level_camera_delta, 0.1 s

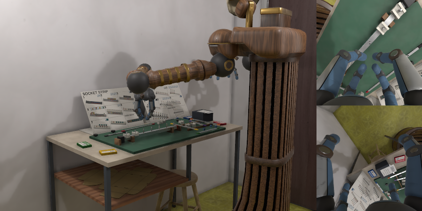R 516 255 2757, 0 100 0, -54 0 -84, 195, tips 0 -110 179, 109 0 179, 0 109 179, -109 0 179. L -82 434 2068, -1 100 0, -77 -1 -64, 29, tips 0 25 177, 23 0 177, 0 -24 176, -23 0 176. Base. Camera 573, 0 17 98, 100 0 0

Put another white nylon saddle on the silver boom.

R500500500500500500500 L530499544500502500510t500504502i506500502m500494503r494500502
